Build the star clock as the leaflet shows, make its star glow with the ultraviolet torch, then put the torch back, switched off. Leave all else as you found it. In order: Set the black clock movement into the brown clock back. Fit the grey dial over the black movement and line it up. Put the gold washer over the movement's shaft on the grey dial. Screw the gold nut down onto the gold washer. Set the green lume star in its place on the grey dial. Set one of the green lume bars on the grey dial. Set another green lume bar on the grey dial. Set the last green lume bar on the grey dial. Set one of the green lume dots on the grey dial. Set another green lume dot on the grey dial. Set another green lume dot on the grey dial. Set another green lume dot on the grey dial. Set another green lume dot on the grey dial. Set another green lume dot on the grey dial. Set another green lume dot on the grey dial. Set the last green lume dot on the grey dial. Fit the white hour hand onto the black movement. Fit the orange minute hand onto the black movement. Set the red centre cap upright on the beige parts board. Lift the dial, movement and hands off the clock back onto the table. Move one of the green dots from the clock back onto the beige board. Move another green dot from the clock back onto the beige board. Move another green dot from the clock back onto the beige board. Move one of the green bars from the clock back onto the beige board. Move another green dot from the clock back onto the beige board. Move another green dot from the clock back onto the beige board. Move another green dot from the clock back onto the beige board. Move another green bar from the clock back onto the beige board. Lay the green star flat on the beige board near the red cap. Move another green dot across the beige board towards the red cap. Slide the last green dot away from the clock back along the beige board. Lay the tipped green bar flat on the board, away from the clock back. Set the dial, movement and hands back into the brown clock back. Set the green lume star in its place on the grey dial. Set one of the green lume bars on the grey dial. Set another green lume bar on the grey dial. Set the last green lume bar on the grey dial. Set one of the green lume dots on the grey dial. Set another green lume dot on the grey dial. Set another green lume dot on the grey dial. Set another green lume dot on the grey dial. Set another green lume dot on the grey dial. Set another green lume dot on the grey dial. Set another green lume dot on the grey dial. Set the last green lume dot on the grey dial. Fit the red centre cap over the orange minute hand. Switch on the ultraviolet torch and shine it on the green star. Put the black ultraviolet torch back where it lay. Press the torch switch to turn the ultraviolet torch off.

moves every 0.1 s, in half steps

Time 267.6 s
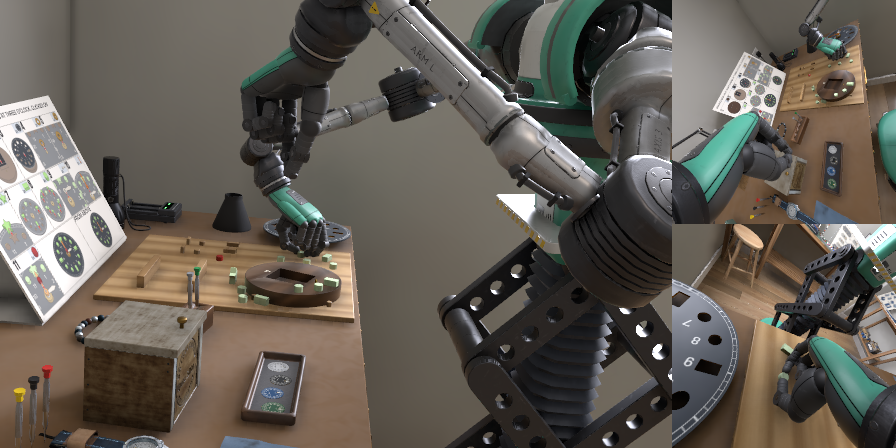C514 R496605580500600500593500463003t518534606i518558608m507545563r490543556l478542551e540526616 L492536446500600500559500419000t514459623i518448626m506456568r490458560l479460554e565532390

Rt500504498i501495497
Rt500501499i500498499
R500500500t500499500i500501500
Rt500498500i500501500
Rt500497501i500502500
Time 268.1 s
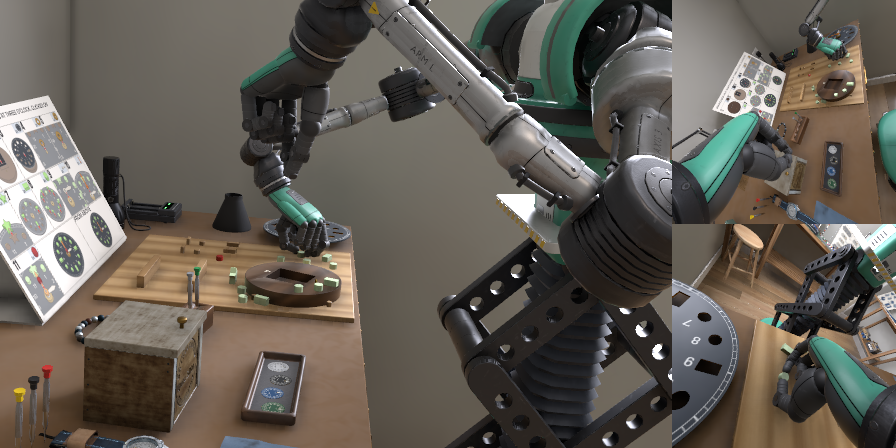C514 R496605580500600500593500463005t518532606i518559608m507545563r490543556l478542551e540526616 L492536446500600500559500419000t514459623i518448626m506456568r490458560l479460554e565532390

R500496500t500497501i500503500
R500492500t500494500i499507500m500500502r500499501l500499501
R500486500t500497500m500499505r500498504l500500503
R500478496m500500506r500499504l500499504
R501462475500506500500i500501500m499500506r500498504l501498506
